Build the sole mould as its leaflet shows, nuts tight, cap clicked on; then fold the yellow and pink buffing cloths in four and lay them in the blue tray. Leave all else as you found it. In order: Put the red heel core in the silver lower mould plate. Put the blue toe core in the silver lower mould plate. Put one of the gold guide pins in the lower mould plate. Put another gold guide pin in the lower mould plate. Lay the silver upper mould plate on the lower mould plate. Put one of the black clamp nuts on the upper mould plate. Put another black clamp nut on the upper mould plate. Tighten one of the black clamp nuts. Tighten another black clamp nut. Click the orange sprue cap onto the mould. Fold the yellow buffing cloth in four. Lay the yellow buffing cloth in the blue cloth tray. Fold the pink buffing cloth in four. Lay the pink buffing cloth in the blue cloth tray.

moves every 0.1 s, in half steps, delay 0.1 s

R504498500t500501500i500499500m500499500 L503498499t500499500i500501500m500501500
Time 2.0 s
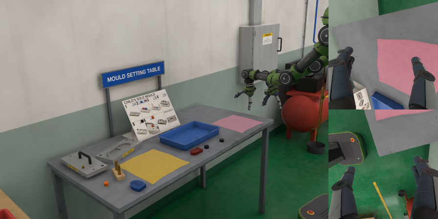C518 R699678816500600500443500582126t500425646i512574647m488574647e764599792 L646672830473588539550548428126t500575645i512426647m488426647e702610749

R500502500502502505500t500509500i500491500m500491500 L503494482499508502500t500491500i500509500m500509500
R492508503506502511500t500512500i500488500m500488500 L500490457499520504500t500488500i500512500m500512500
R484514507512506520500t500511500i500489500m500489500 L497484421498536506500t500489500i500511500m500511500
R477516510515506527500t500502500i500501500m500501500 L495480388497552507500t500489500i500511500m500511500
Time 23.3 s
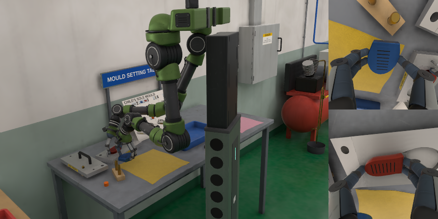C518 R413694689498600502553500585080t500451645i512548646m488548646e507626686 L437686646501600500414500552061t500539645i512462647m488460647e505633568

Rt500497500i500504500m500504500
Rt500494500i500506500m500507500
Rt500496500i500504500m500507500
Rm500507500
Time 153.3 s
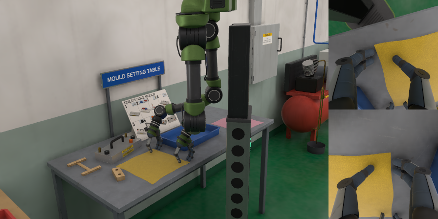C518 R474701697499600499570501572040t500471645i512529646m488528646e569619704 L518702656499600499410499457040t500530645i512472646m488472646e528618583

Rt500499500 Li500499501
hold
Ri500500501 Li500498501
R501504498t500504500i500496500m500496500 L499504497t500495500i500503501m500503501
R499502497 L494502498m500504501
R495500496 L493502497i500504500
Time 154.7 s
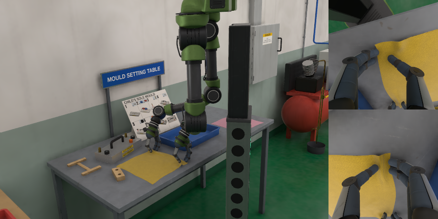C518 R472701695499600499570501572019t500482645i512518646m488518646e567619705 L515701655499600500410499457020t500517645i512482647m488478646e528617581

R494498493t500504500i500496500m500496500 L491500494t500496500m500504500
R494498493t500504500i500496500m500496500 L491500494t500496500i500506500m500505500
R494498493t500504500i500495500m500496500 L491500494t500496500i500506500m500505500
R496498494t500504500m500496500 L495498496t500496500i500506500m500505500
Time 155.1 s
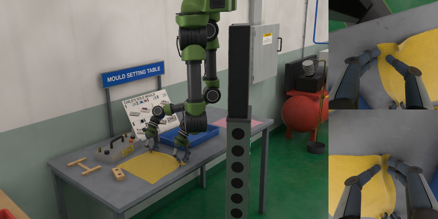C518 R471701694499600499570501572010t500487645i512514646m488514646e566619705 L514701654499600499410499457011t500513645i512487647m488483647e529617581

Rt500504500i500495500m500496500 L497498497t500496500i500506499m500505500
R501498498t500504500i500495500m500496500 Lt500496500i500506499m500505500
Rt500504500i500495500m500496500 Lt500496500i500506500m500505500
Rt500504500i500495500m500495500 Lt500495500m500505500
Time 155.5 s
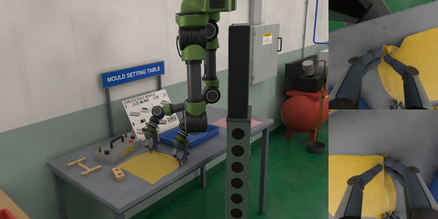C518 R471701694499600499570501572001t500491645i512509647m488510646e566619705 L513701653499600499410498457002t500509646i512493647m488487647e529617580

Rt500505500i500495500m500495500 Lt500495500i500506500m500506500
Rt500506500i500494500m500495500 Lt500494500i500507499m500506500
Rt500502499i500493499m500494500 Lt500498499m500507499
Ri500491498m500493499 Lt500496498i500505498m500504498
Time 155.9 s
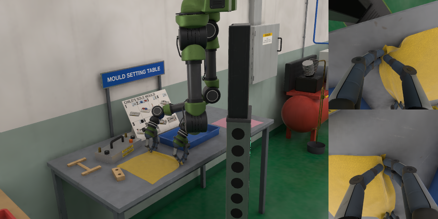C518 R471701694499600499570501572000t500491647i512508649m488507648e566619705 L513701654499600499410498457000t500508647i512494649m488490648e529617580

Rt500509496i500491496m500494497 Lt500483492i500515493m500513494
R500498500t500521490i500484492m500487493 L500500500t500472485i500522488m500521490
R501494498t500530482i500476486m500480488 L501496498t500467478i500528483m500525486
R497482497t500532479i500473484m500477486 L497484497501500498500t500469479m500524487
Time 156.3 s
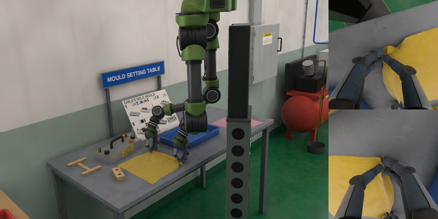C518 R471701694499600499570501572000t500493646i512506648m488504647e566619705 L513701654499600499410498457000t500505646i512495648m488493647e529617580

R495470491501500498500 L493470491
R488458482t500529481 L485458483i500527484
R480454475t500529481i500476486 L476454473501500498500
R477456471 L475456471
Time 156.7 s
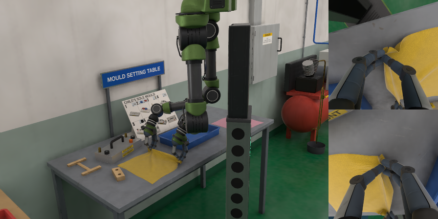C518 R469695692500600500570501572000t500495645i512505647m488504646e565619705 L511695651500600500410500457000t500504645i512495648m488494646e530616576

R480464475 L476464473
R486474481 L485476483
L493488491
hold
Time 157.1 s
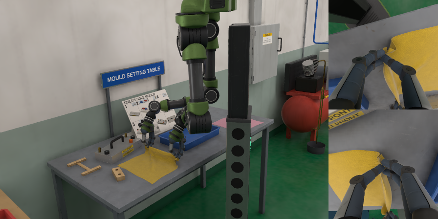C518 R466690688500600500570500572000t500495645i512505647m488504646e563619705 L508690648500600500410500457000t500504645i512495648m488494646e531615572

hold
hold
hold
R490482487 L489482485
R476464473 L475464471
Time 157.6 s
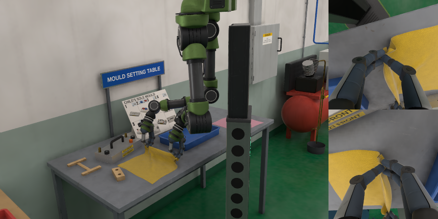C518 R466690688500600500570500572000t500495645i512505647m488504646e563619705 L508690648500600500410500457000t500504645i512495648m488494646e532615572

R459442456 L459444456
R449432445 L449434445
R440436435 L442436436
R434448428 L436448429
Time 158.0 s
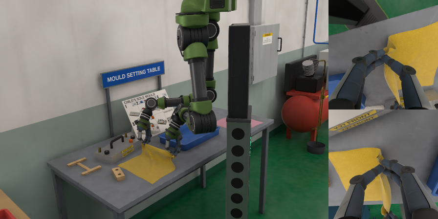C518 R459681681500600500570500572000t500495645i512505647m488504646e555619704 L501681641501600500410501457000t500504645i512495648m488494646e539612565

R431480425 L431478425
R431510425 L431510425
R434540428 L434540428
R438556434 L439560433
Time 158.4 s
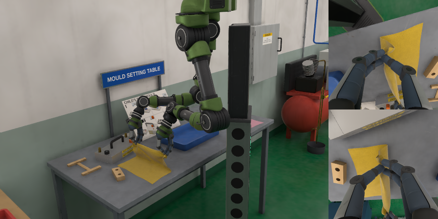C518 R447679669500600500570500572000t500495645i512505647m488504646e542617700 L489678629501600500410501457000t500504645i512495648m488494646e553610566

R447564443 L446566442
R455564452 L453568449
R461562459 L461564459
R465558463 L467560463
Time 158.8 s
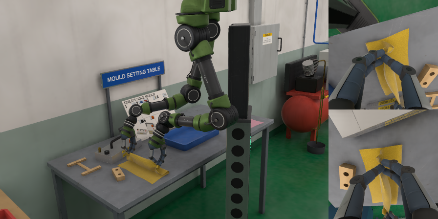C518 R438689659500600500570500572000t500495645i512505647m488504646e529613695 L480689619501600500410501457000t500504645i512495648m488494646e560611575

R471552469 L473554470
R480544475 L478546474
R489528485 L487530484
L495516491
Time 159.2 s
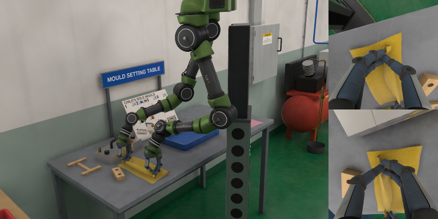C518 R433698654500600500570500572000t500495645i512505647m488504646e521609692 L475698614501600500410500457000t500504645i512495648m488494646e560612581

hold
R502500501
hold
hold
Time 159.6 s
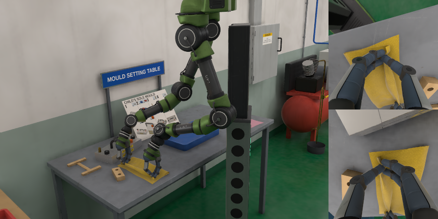C518 R432699654500600500570500572000t500495645i512505647m488504646e520609691 L474699613500600500410500457000t500504645i512495648m488494646e560612581

Rt500524485i500480488m500482490 Lt500476484i500522487m500518490
R502502501t500504495i500499496m500500497 L502500501t500497495i500502495m500500497
Rt500480500i500515499m500516500 Lt500522500i500482499m500479500
Rt500470501i500522500m500523501 Lt500529501i500476499m500472501
Rt500468502i500528501m500529501 Lt500534502i500471500m500472501
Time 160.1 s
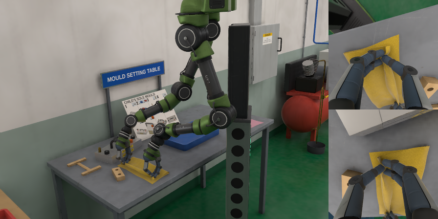C518 R432699654500600500570500572006t500487644i512511646m488511645e520609691 L474699613500600500410500457009t500513644i512488646m488485646e560612581

Rt500483501i500520501m500519501 Lt500518500i500480500m500485500
Rt500495500i500511500m500510500 Lt500507500i500490500
Lm500499500
Ri500501500
